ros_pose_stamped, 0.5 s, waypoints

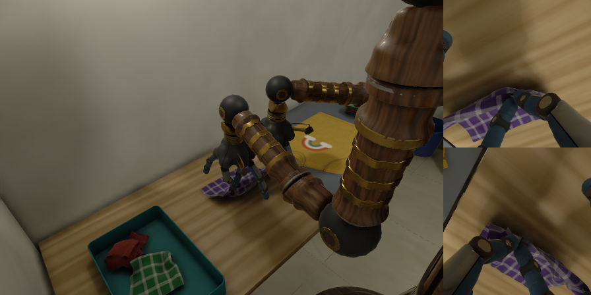R 526 -8 132, 7 0 -100, 14 99 1, 0, tips 0 -11 181, 116 0 177, 0 7 181, -116 0 177. L 534 168 128, 7 -1 -100, -31 95 -3, 0, tips 0 7 180, 116 0 177, 1 -11 180, -116 0 177. Base. Camera -43 625 778, 67 -48 -57, -63 -78 -8
right_pose: {position: {x: 0.5263, y: -0.0079, z: 0.1318}, orientation: {x: 0.069, y: 0.997, z: 0.001, w: 0.035}}
right_gripper: {position: 0.0000}
right_thumb: {thumb_x: 0.0000, thumb_y: -0.0112, thumb_z: 0.1807}
right_index: {index_x: 0.1156, index_y: 0.0000, index_z: 0.1771}
right_middle: {middle_x: 0.0002, middle_y: 0.0070, middle_z: 0.1810}
right_ring: {ring_x: -0.1160, ring_y: 0.0000, ring_z: 0.1768}
left_pose: {position: {x: 0.5336, y: 0.1682, z: 0.1279}, orientation: {x: -0.158, y: 0.987, z: -0.008, w: 0.036}}
left_gripper: {position: 0.0000}
left_thumb: {thumb_x: 0.0000, thumb_y: 0.0069, thumb_z: 0.1802}
left_index: {index_x: 0.1158, index_y: 0.0000, index_z: 0.1773}
left_middle: {middle_x: 0.0008, middle_y: -0.0114, middle_z: 0.1797}
left_ring: {ring_x: -0.1155, ring_y: 0.0000, ring_z: 0.1770}
base: {forward: 0.0000, left: 0.0000, turn_left: 0.000}

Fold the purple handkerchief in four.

right_pose: {position: {x: 0.4520, y: -0.0071, z: 0.0725}, orientation: {x: 0.069, y: 0.998, z: -0.001, w: -0.001}}
right_gripper: {position: 0.0005}
right_thumb: {thumb_x: 0.0000, thumb_y: 0.0243, thumb_z: 0.1544}
right_index: {index_x: 0.1157, index_y: 0.0000, index_z: 0.1770}
right_middle: {middle_x: 0.0000, middle_y: -0.0407, middle_z: 0.1408}
right_ring: {ring_x: -0.1166, ring_y: 0.0000, ring_z: 0.1761}
left_pose: {position: {x: 0.4639, y: 0.1682, z: 0.0723}, orientation: {x: -0.158, y: 0.987, z: 0.000, w: 0.002}}
left_thumb: {thumb_x: 0.0000, thumb_y: -0.0267, thumb_z: 0.1544}
left_index: {index_x: 0.1165, index_y: 0.0000, index_z: 0.1769}
left_middle: {middle_x: 0.0005, middle_y: 0.0355, middle_z: 0.1401}
left_ring: {ring_x: -0.1152, ring_y: 0.0000, ring_z: 0.1772}
base: {forward: 0.0001, left: -0.0002, turn_left: 0.000}
